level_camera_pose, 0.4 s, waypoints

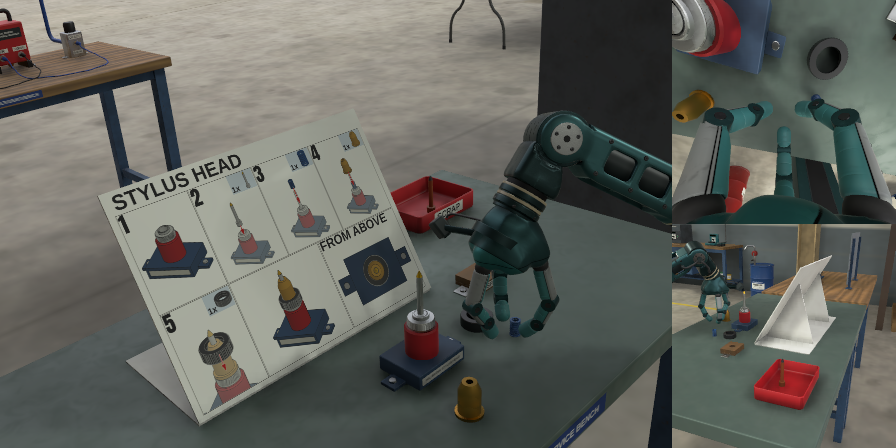R 180 535 792, 0 100 0, 87 0 49, 32, tips 0 -24 152, 21 12 152, -21 12 152. Camera 1448, -3 43 90, 100 8 0
R545634448500600500587500549032t500500500i500500500m500500500

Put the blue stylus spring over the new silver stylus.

R550634459500600500588500548032m501499500
